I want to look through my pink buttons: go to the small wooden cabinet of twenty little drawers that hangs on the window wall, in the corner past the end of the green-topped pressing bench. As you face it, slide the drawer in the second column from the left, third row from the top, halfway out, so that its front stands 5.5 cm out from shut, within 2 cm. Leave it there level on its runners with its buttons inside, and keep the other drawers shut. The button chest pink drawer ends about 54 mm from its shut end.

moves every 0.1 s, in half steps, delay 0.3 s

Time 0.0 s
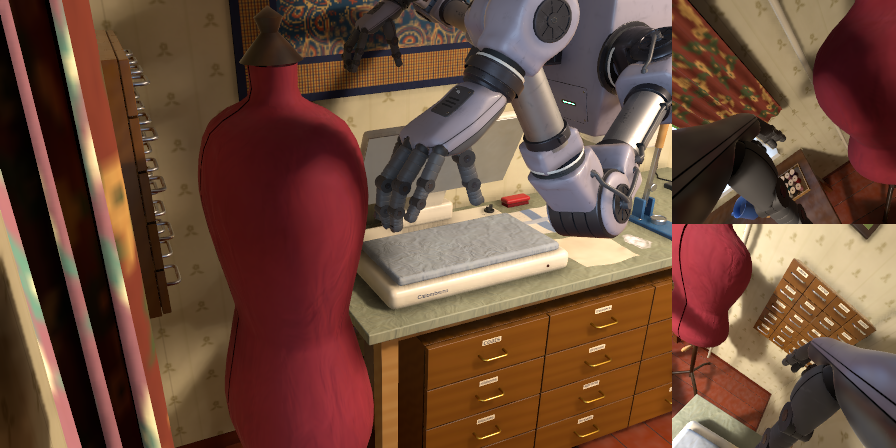C524 R517557608500600500407500463096t515488623i526605624m505606625r484606622l460602603e561530692 L524565411500600500593500538096t515512623i526395624m505394625r484394622l460398603e584582448

hold
B502503500
B506512500
B512525500
B517537500
B522546500
B525552500
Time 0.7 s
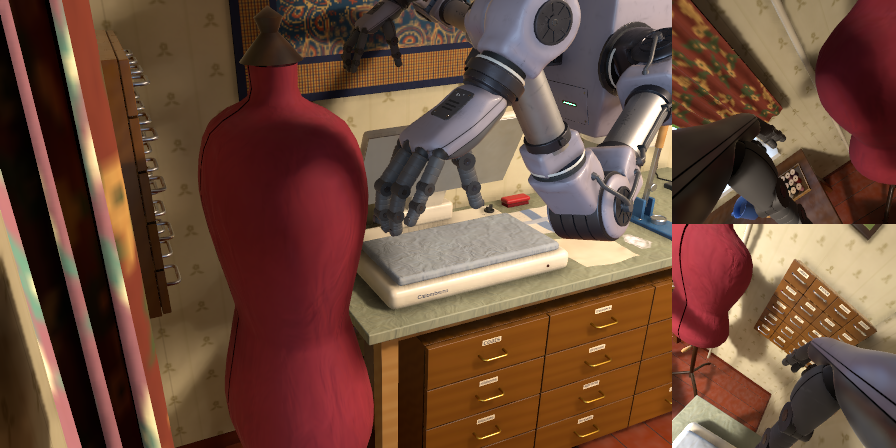C524 R517557605500600500407500463096t515488623i526605624m505606625r484606622l460602603e561530690 L524565408500600500593500538096t515512623i526395624m505394625r484394622l460398603e583582446

B528557500
B528559500
B527557500
B524550500
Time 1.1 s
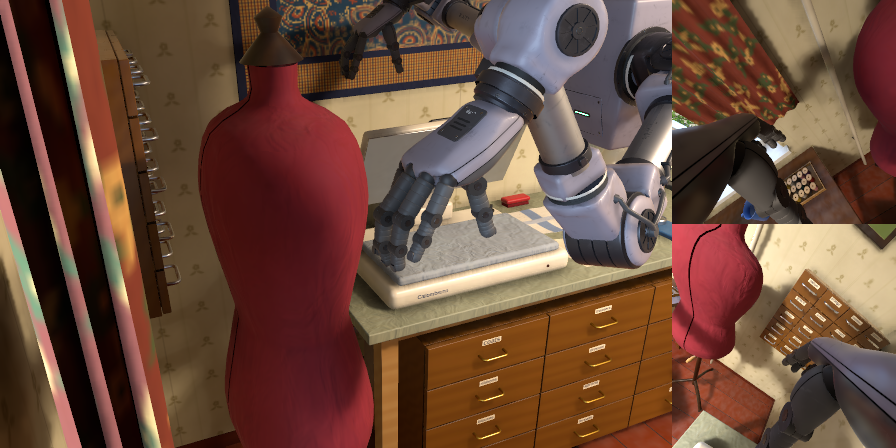C524 R515557583500600500407500463096t515488623i526605624m505606625r484606622l460602603e559530671 L522565386500600500593500538096t515512623i526395624m505394625r484394622l460398603e582582427

B521543500
B517534500
B511522500
B505510500
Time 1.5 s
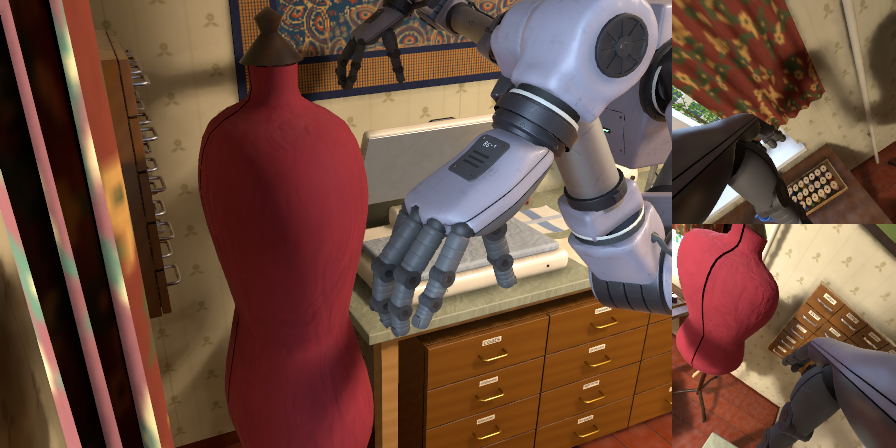C524 R514557557500600500407500463096t515488623i526605624m505606625r484606622l460602603e558530644 L521565360500600500593500538096t515512623i526395624m505394625r484394622l460398603e581582400

hold
hold
hold
hold
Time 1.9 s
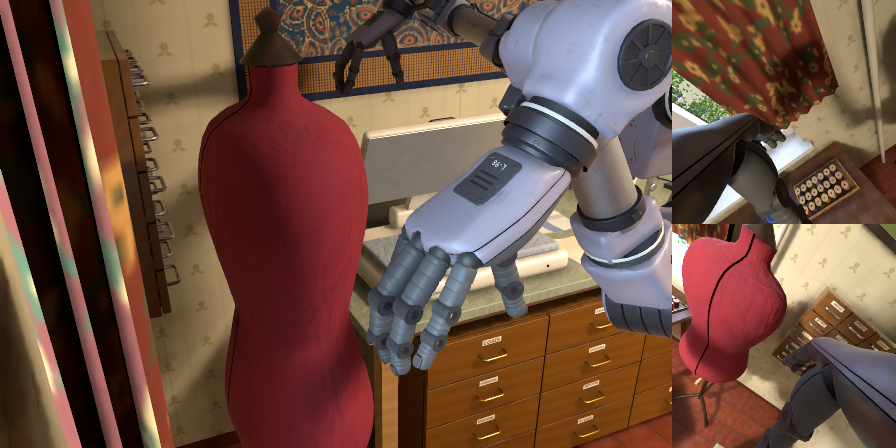C524 R513557547500600500407500463096t515488623i526605624m505606625r484606622l460602603e557530632 L520565351500600500593500538096t515512623i526395624m505394625r484394622l460398603e580582389

hold
R486502500494508497500t500501500i500499500m500499500r500499500l500499501
R470504499487518495500t500504501i500496501m500495500r500495500l501497502
R458508497481524492500t500508501i499493501m500492500r501492500l501494503
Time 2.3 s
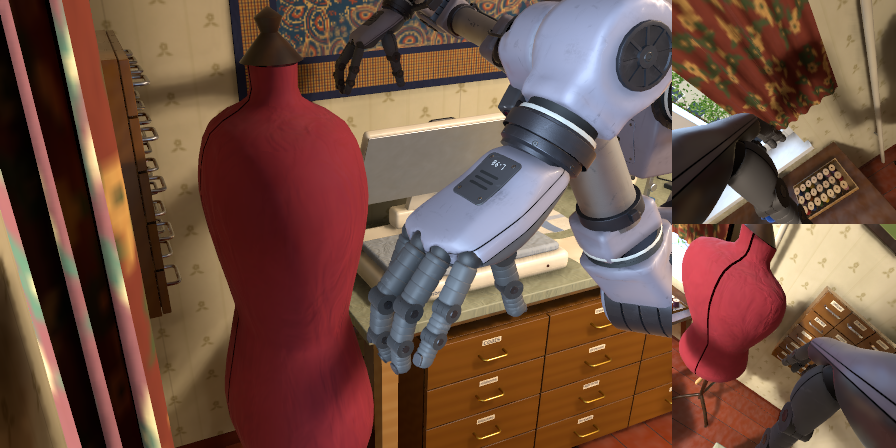C524 R513557548500600500407500463096t515488623i526605624m505606625r484606622l460602603e557530633 L520565352500600500593500538096t515512623i526395624m505394625r484394622l460398603e580582389

R452508499479528490500t500510501i499491501m500490500r501490500l502493504
R452510501479530490500t500511500i499489500m500489500r501490500l502492503
R449510503477530491500t500511500i499490500m500489500r501490500l502492503
R450512501477530491500t500511500i499490500m500489500r501489500l502492502e476548495
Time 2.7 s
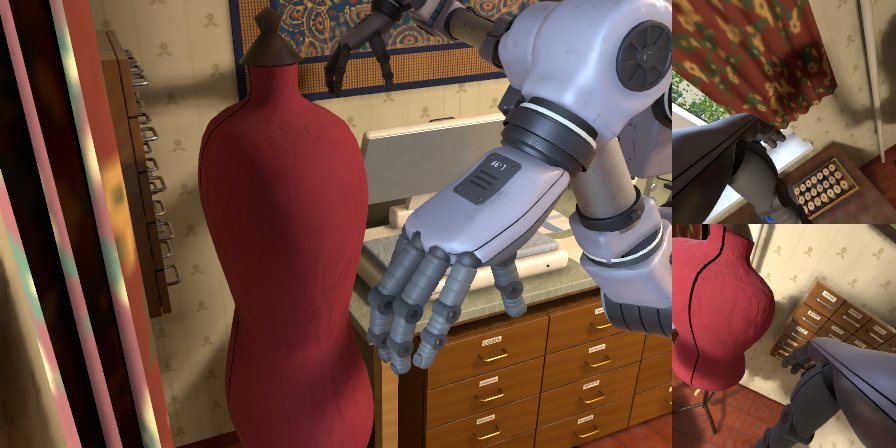C524 R507558547504599489403501475091t515494624i525599626m505600625r484600622l461597606e555533632 L520565351500600500593500538096t515512623i526395624m505394625r484394622l460398603e580582389

R452512501477530491500t500511500i499490500m500489500r501489500l502491501e488518497
R453514505479528492500t500511500i499489500m500489500r501489500l502490500
R451514505477528491500t500511500i499490500m500489500r501489500l502490500e477542493
R451514503477530491500t500510500i499490500m500489500r501489500l502490500e479546492
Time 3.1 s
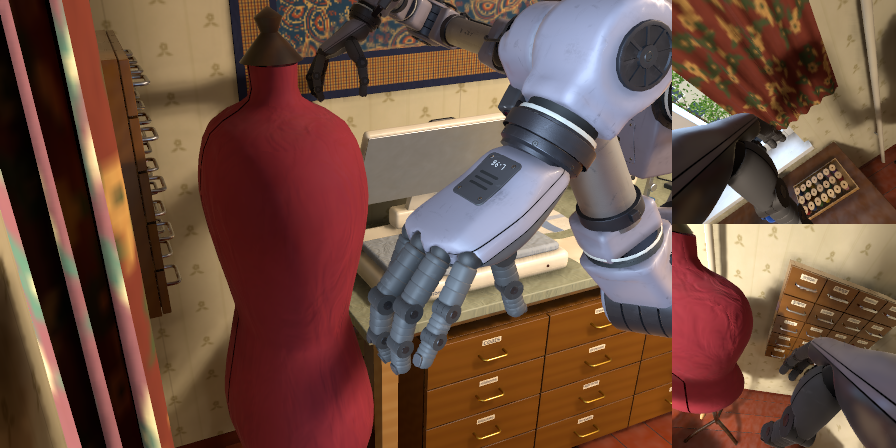C524 R496560547508596472400507496063t515508624i524586626m505586625r486586622l464586610e551538631 L520565351500600500593500538096t515512623i526395624m505394625r484394622l460398603e580582389

R453514505477530491500t500509500i499494500m500495500r500495500l501495500e485534494
R455516507479528492500t500502500i499494500m500495500r500495500l501496500e490526495
R455516507479528492500t500503500l501497500
R455516505477530491500t500504499i500495499
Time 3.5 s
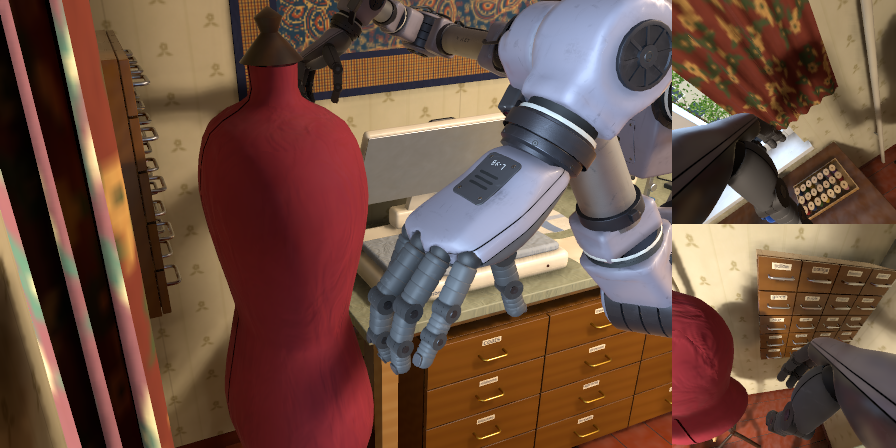C524 R486563547506589454402515515037t515521624i523573626m505572625r487572622l466573610e548544630 L520565351500600500593500538096t515512623i526395624m505394625r484394622l460398603e580582389

R455518507477530491500t500501500i500500499l500499500
R457518507477528491500t500501500i500501500
R457516507477528493500t500499500
R457518509477528493500
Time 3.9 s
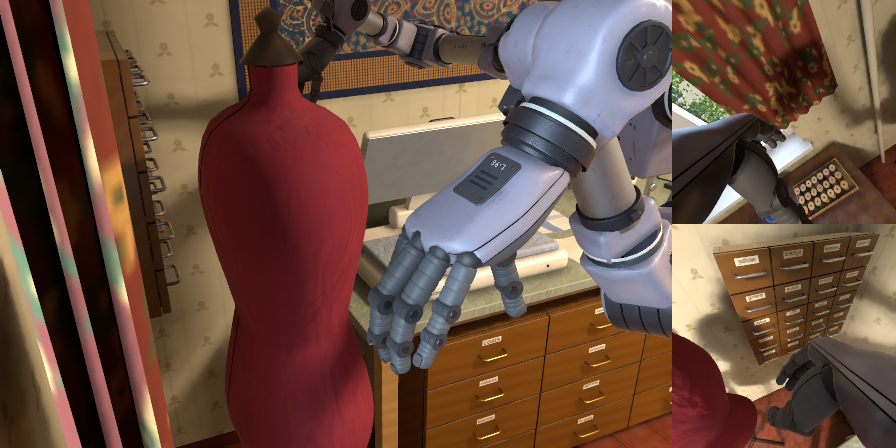C524 R476566547501579439409525532028t515525624i522567625m505569625r487569622l467570609e545551629 L520565351500600500593500538096t515512623i526395624m505394625r484394622l460398603e580582389

R459520512477530491500
R459520510477530491500
R459520510477528491500
R459520510475528491500
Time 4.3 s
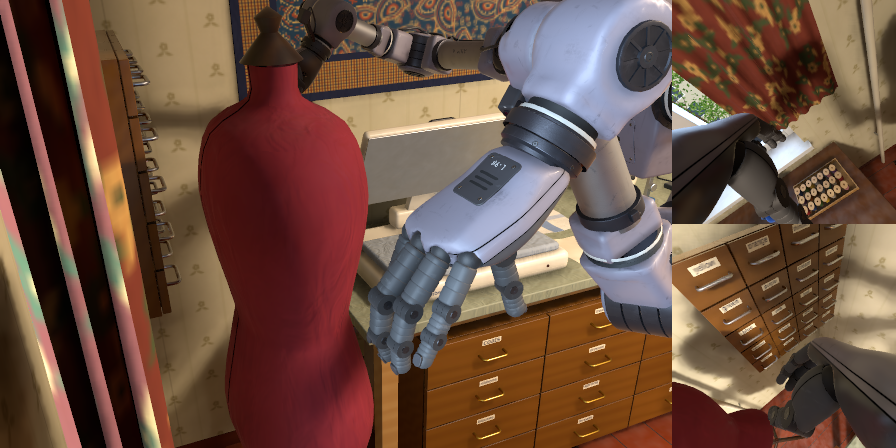C524 R467570549492568427419537544029t515525624i522569626m505569625r487569622l467570609e544556628 L520565351500600500593500538096t515512623i526395624m505394625r484394622l460398603e580582389

R459520512475530491500
R462520512477528493500
R462520512477528493500
R462522512477528491500
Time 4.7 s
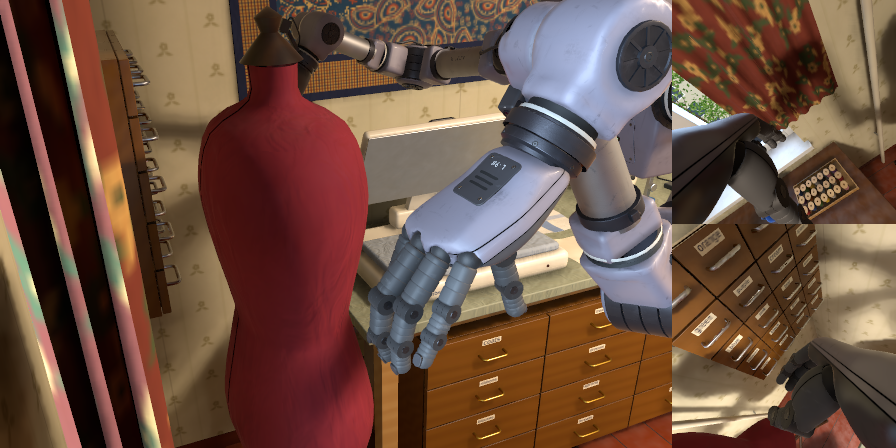C524 R457573551480555419432552552029t515525624i522569626m505569625r487569622l467570609e543563625 L520565351500600500593500538096t515512623i526395624m505394625r484394622l460398603e580582389

R460522512475528491500
R462522512475528493500
R464522514475528493500
R464522514475528491500
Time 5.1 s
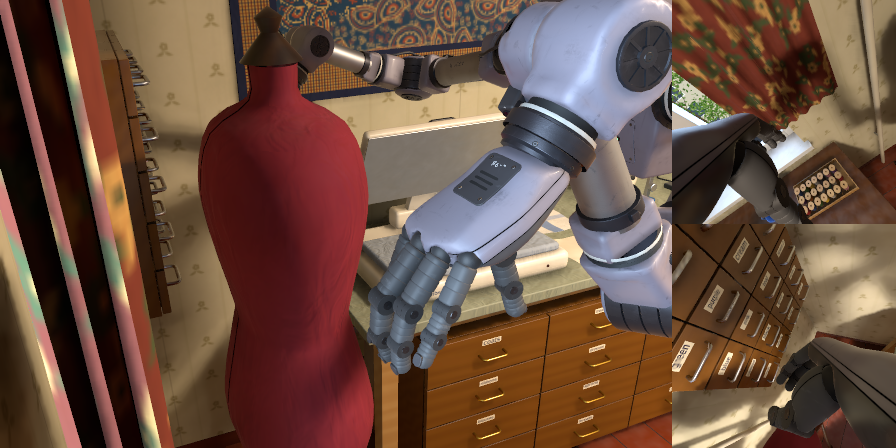C524 R449577553466542416446565554030t515525624i522569626m505569625r487569622l467570609e541569623 L520565351500600500593500538096t515512623i526395624m505394625r484394622l460398603e580582389

R464522514475530491500
R464522512475528493500
R466522512477528493500
R466524514475528491500
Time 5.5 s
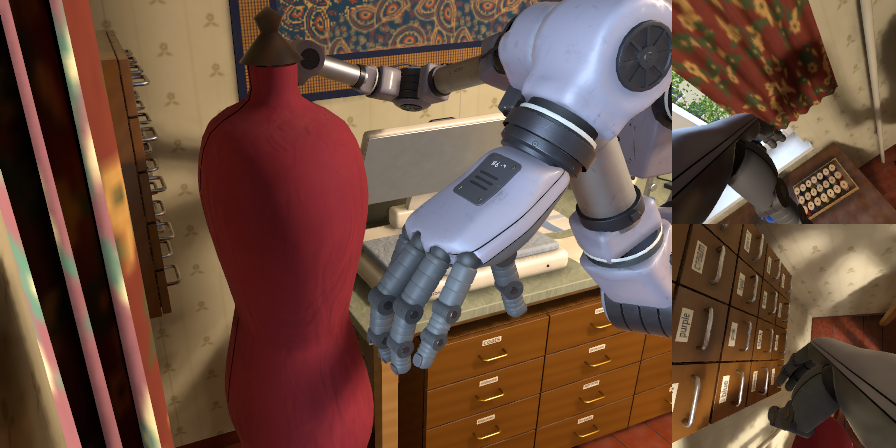C524 R440581556451529418462578550030t515525624i522569626m505569625r487569622l467570609e540575620 L520565351500600500593500538096t515512623i526395624m505394625r484394622l460398603e580582389

R466522514475528491500
R466522514475528493500
R466522514475528493500
R468524513475528493500
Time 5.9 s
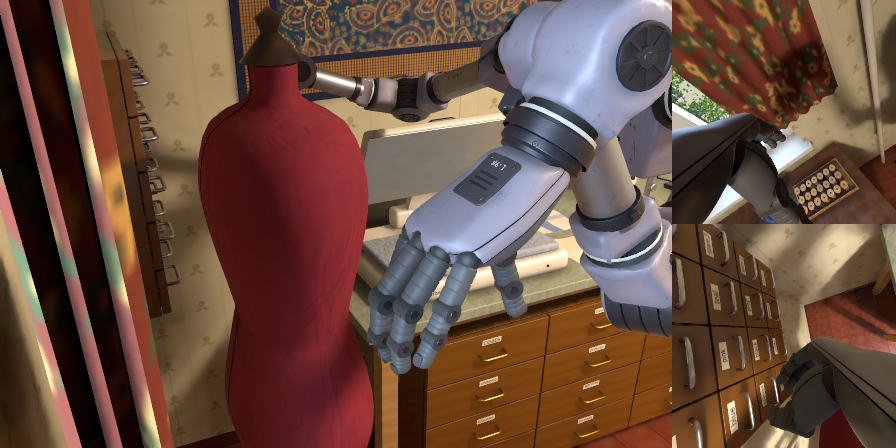C524 R433586559436518425476588541030t515525624i522569626m505569625r487569622l467570609e539580616 L520565351500600500593500538096t515512623i526395624m505394625r484394622l460398603e580582389

R468524513475528493500
R468524515475528493500
R468522515475528493500
R468522515475528493500
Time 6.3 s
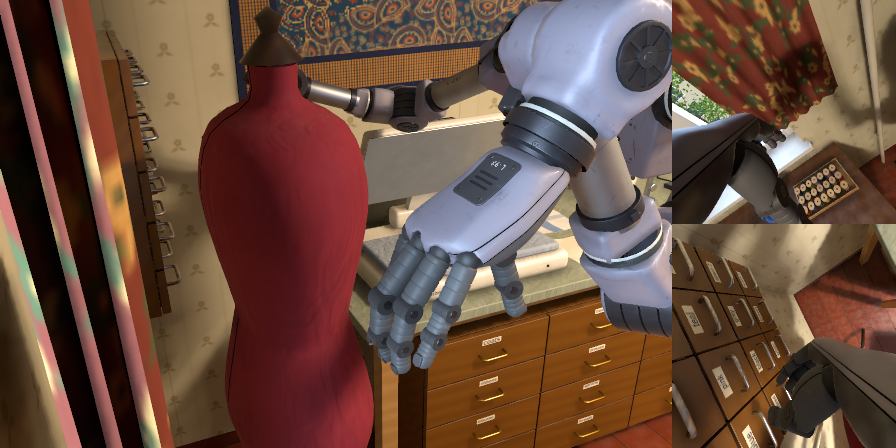C524 R425590562423508437488595528030t515525624i522569626m505569625r487569622l467570609e537585612 L520565351500600500593500538096t515512623i526395624m505394625r484394622l460398603e580582389

R470522513475528493500
R475520509479524494500
R481516508482518496500
R489508505490510499500
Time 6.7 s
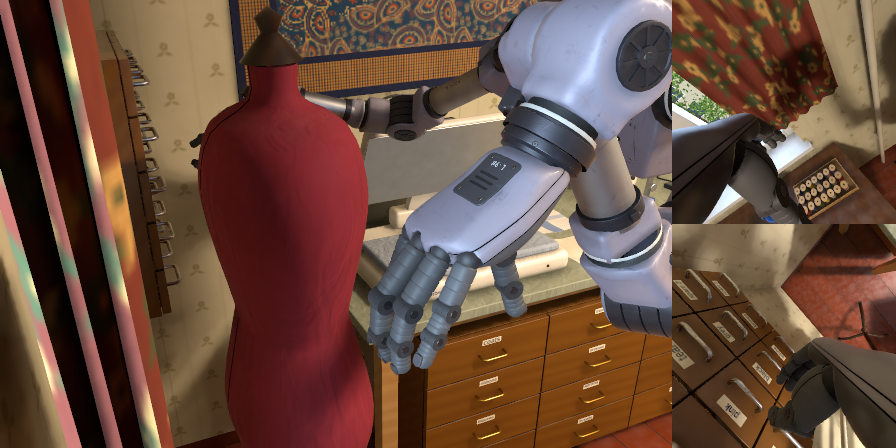C524 R418595566412502453497599511030t515525624i522569626m505569625r487569622l467570609e535589607 L520565351500600500593500538096t515512623i526395624m505394625r484394622l460398603e580582389

R496504504496504500500
hold
hold
hold
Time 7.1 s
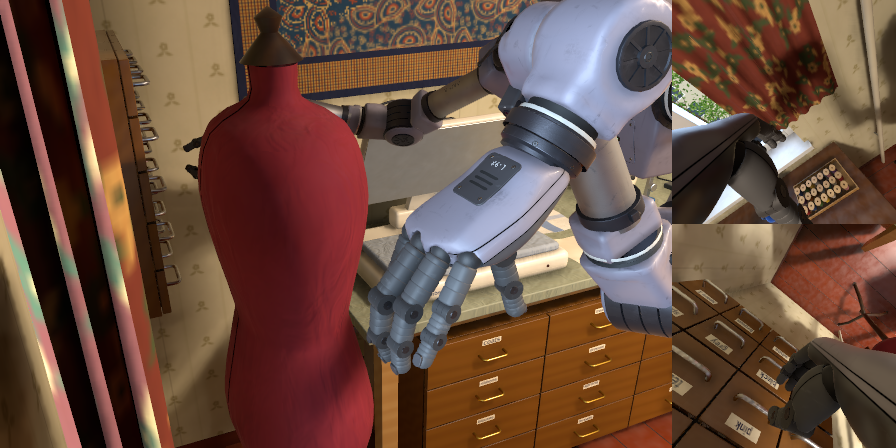C524 R414597568407500463500600500030t515525624i522569626m505569625r487569622l467570609e533591604 L520565351500600500593500538096t515512623i526395624m505394625r484394622l460398603e580582389

R475500493i500499500r500499500l500499500
R449500486t500505499i500496499m500498499r500498500l500498500
R436500479t500500501i500498500m500498500
R438500479t500503501i500498500m500497500r500498500l500498500
R446500480t500505499i500497499m500499500
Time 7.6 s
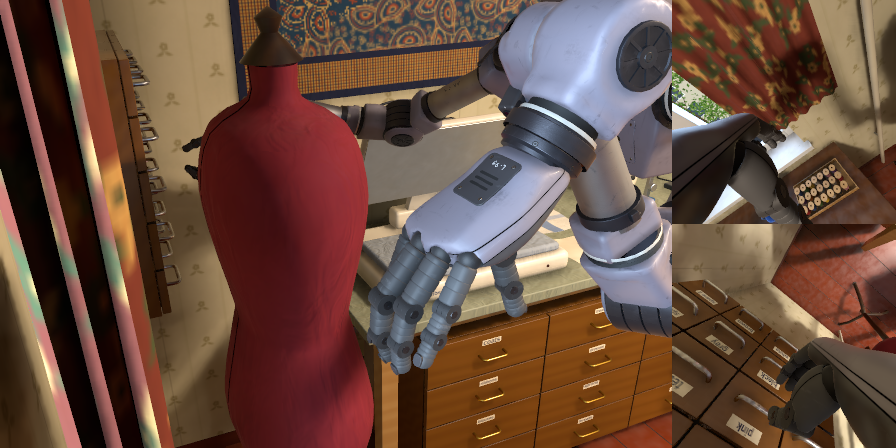C524 R412598568407500463500600500029t515525624i522569626m505569625r487569622l467570609e532591602 L520565352500600500593500538096t515512623i526395624m505394625r484394622l460398603e580582389

R458500483t500501500i500499500m500499500r500498500l500498500
R471500487t500503500i500496500m500496500r500495500l501496500
R483500492t500502501r500495500l501495500
R490500497t500504500i500496500m500495500r500495500l501494500
